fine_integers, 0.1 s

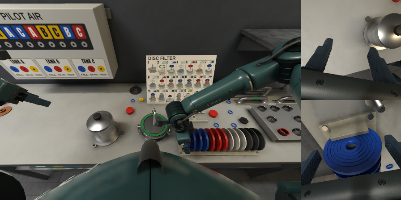R 326 -156 73, 1 -34 -94, 100 0 1, 110. L 379 398 270, 38 -17 -91, -42 -91 0, 61. Base. Head 0 47. Camera 109 0 559, 68 0 -73, 0 -100 0
32621,-15583,7305,20284,20262,-3503,10953,37939,39777,27041,29125,-6477,6386,6056,0,0,0,-5,8178

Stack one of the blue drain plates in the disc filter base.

32621,-15683,6005,20284,20262,-3503,6953,37936,39797,27026,29122,-6478,6388,6056,-14,-3,0,-12,8170
